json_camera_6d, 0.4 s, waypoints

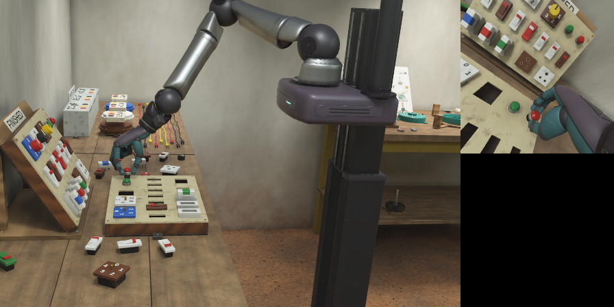R -306 48 1501, -7 96 27, -98 -2 -18, 19, tips 15 29 124, 24 61 126, 6 63 125, -10 43 56, -22 42 51. Base. Camera 559, 6 -96 -28
{"arm": {"position": [-0.306, 0.048, 1.501], "rotation": [0.165, 0.275, -0.947, -0.984, -0.023, -0.178], "gripper": 0.019, "thumb": [0.015, 0.029, 0.124], "index": [0.024, 0.061, 0.126], "middle": [0.006, 0.063, 0.125], "ring": [-0.010, 0.043, 0.056], "little": [-0.022, 0.042, 0.051]}, "base": [0.000, 0.000, 0.000]}

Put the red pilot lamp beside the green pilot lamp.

{"arm": {"position": [-0.307, 0.059, 1.505], "rotation": [0.165, 0.275, -0.947, -0.984, -0.024, -0.179], "gripper": 0.004, "thumb": [0.016, 0.044, 0.120], "index": [0.022, 0.051, 0.123], "middle": [0.006, 0.057, 0.123], "ring": [-0.011, 0.043, 0.056], "little": [-0.021, 0.041, 0.051]}, "base": [0.000, 0.000, 0.000]}
